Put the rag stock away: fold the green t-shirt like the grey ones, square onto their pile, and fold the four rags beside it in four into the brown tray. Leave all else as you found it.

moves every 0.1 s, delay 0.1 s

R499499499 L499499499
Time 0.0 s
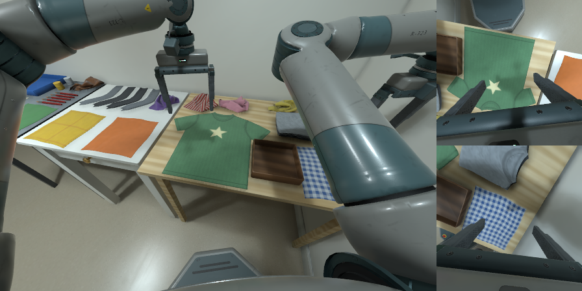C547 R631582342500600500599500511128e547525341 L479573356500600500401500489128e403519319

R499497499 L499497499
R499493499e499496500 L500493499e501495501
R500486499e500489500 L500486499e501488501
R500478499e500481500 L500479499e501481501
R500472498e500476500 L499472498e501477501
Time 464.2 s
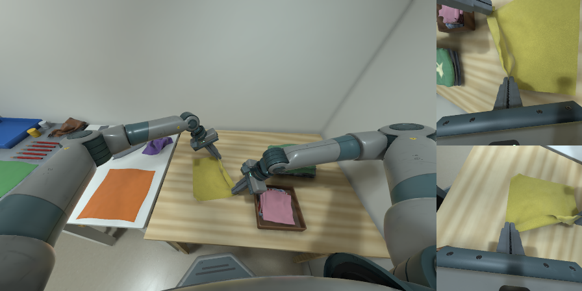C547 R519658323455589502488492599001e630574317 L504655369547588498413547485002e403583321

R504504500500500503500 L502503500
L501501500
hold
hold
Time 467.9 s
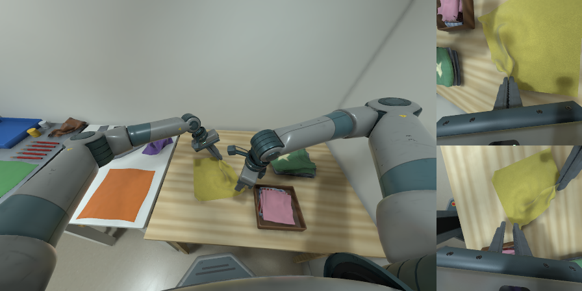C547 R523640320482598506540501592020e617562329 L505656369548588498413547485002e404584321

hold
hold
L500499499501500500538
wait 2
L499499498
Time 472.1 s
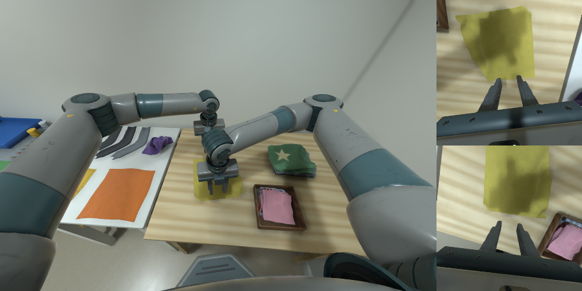C547 R501639314500600500599500514040e580566343 L492639368500600500401500486040e418559329

R499499500 L497499500500499500500 B499501497
R497499501 L495499501 B498502495
R496499503500498500500 L493498502500498500500 B497502493
R496499504 L492499503500498500500 B496503491
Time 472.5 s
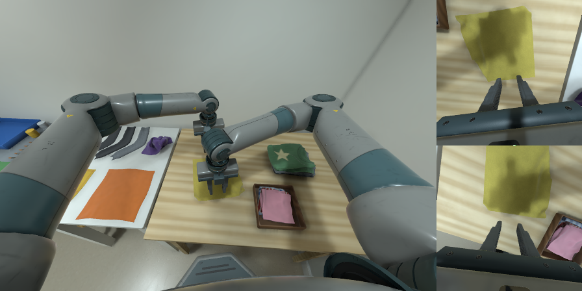C547 R501639315500600500599500515040e580566343 L492639369500600499401500485040e417559329

R495499504500497500500 L491498503500498500500 B496504490
R495499505501497500500 L489499503500497500500 B495505488
R493499506501497500500 L487499504500497500500 B494505487
R492499506500497500500 L485499505500496500500 B494505485
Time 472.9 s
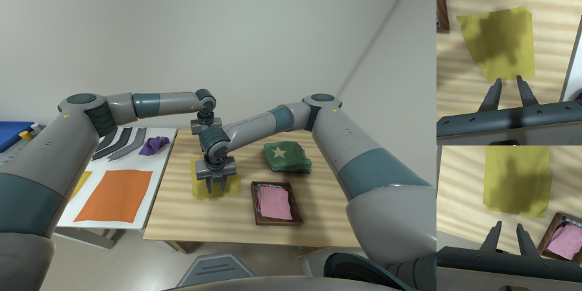C547 R499639316500600500598500517040e579566343 L489639370500600499402500483040e415559329

R492499507500496500500 L484499505500496500500 B494506484
R491499508500496500500 L483499506500496500500 B493507482
R490499509500495500500 L481500507501495500500 B492507481
R489499508500495500500 L480499506501495500500 B492507480
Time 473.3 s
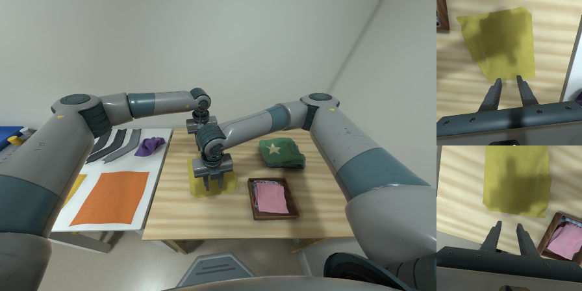C547 R497639319500600500598500522040e577566343 L483639372500600499402500478040e412559328

R489499509500495500500 L480499506501495500500 B491508479
R488499509501495500500 L479499506500495500500 B491508478
R487499510501495500500 L477499507500494500500 B491508477
R486499510501494500500 L476499506500494500500 B491509477
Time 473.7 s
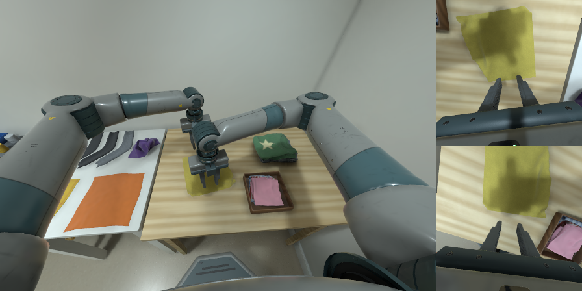C547 R493639323500600499596500527040e574565344 L477639375500600500404500472040e407559327

R487500510500494500500 L476499506500494500500 B490509476
R486499509500494501500 L475499505500494500500 B490509475
R486499509500494501500 L475498505500494500500 B489509475
R486499510500494501500 L475499505500494500500 B489510475
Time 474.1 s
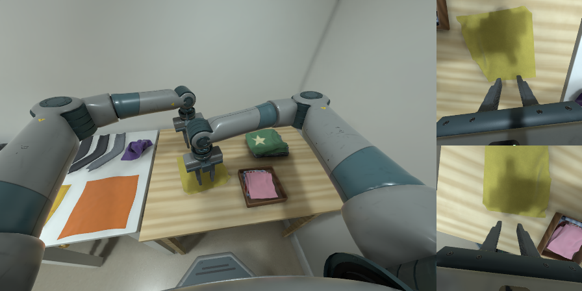C547 R489639326500600500594500534040e571565344 L469639377501600500406500466040e403559325

R485499510500494500500 L474499504500494500500 B490510475
R484499509501494500500 L474499504500494500500e487497494 B490509474
R484499509501493500500 L474499504500494500500 B490509475
R485499508501493500500 L475499504500494501500 B490509475
